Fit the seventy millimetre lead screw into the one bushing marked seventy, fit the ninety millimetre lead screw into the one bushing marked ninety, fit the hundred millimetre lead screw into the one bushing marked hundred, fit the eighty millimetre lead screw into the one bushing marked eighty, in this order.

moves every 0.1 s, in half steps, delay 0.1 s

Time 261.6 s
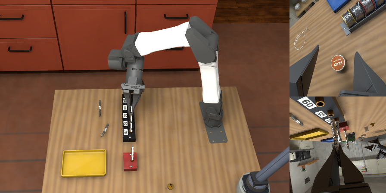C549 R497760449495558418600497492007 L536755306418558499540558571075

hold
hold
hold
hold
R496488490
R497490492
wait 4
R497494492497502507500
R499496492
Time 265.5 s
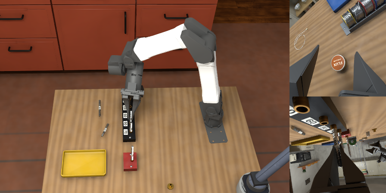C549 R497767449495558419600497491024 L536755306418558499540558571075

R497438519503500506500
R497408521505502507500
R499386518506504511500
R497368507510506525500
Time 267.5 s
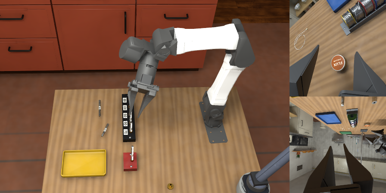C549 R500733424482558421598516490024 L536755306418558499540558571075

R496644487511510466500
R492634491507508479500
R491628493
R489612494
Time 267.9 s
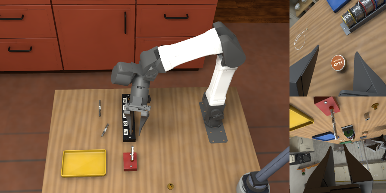C549 R501755422493564424599496487024 L536755306418558499540558571075

R488592490
R484560490
hold
R483520495
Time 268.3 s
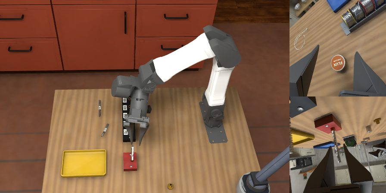C549 R501765421492564424599496486024 L536755306418558499540558571075

hold
hold
hold
R502522488
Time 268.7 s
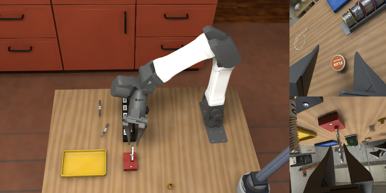C549 R500765421490564424599498486024 L536755306418558499540558571075

R502524475
R500528462502502498500
R494528452
R480518451500504502500
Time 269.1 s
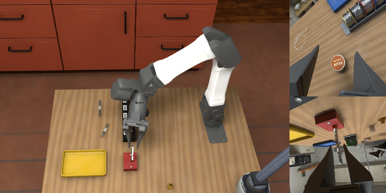C549 R500766416491563423599498487024 L536755306418558499540558571075

R468506455499504506500
R468500467
hold
hold
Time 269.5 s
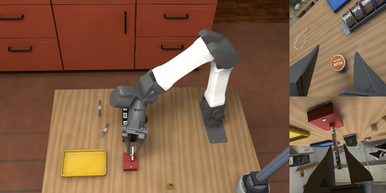C549 R499767411491563423599499487024 L536755306418558499540558571075

R476496492501504504476
R478498491501504504500
R479498493
hold
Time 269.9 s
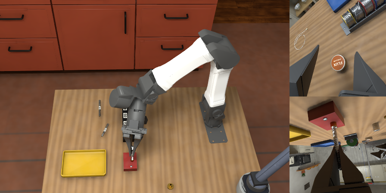C549 R499767411490563423599499487007 L536755306418558499540558571075

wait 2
R491496493502502500500
R501492492503502493500
R501472494503502495500
R499454494500502500500
R499446496
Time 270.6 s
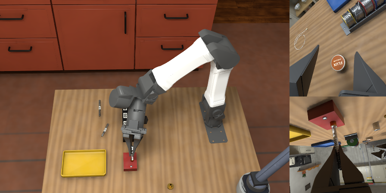C549 R498766411490564423599498486007 L536755306418558499540558571075

R500442498499500504500
R501434504495498507500
R504430513493496507500
R521444531492498503500
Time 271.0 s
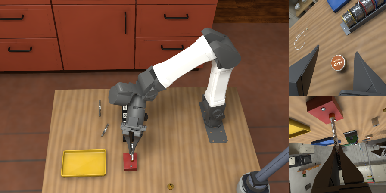C549 R498761411490564423599498485007 L536755306418558499540558571075

R543460550494498499500
R553468572495502497500
R558474590495504497500
R553476611496508499500
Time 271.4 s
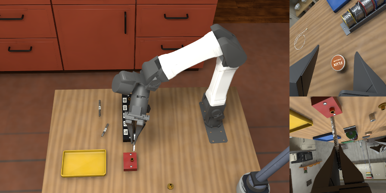C549 R501755420486562423598500482007 L536755306418558499540558571075

R538474630496510501500
R526478642496512499500
R516486645493512497500
R498484634493508497500
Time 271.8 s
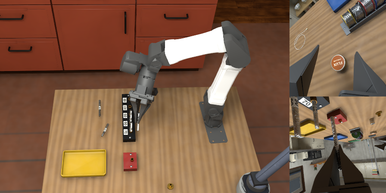C549 R503754439478562425596499471007 L536755306418558499540558571075

R482488621492504499500
R474494602494500501500
R472498586494496501500
R476506573498494500500
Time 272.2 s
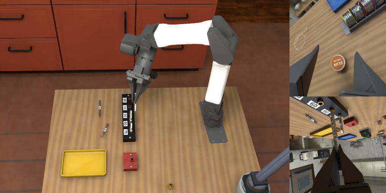C549 R499753459473562426593498464007 L536755306418558499540558571075

R478520564502492500500
R486536547504492499500
R493548532504494501500
R497542521
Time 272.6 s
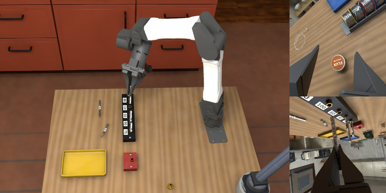C549 R495756468474562426594498465007 L536755306418558499540558571075

hold
hold
hold
hold
R501524504504498497500
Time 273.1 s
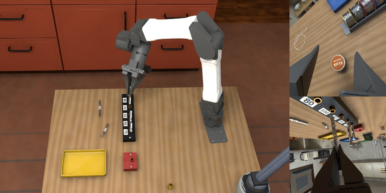C549 R495758469474562426594499467007 L536755306418558499540558571075

R502528500504496497500
R501532496503494495500
R503532495
R504530497
hold
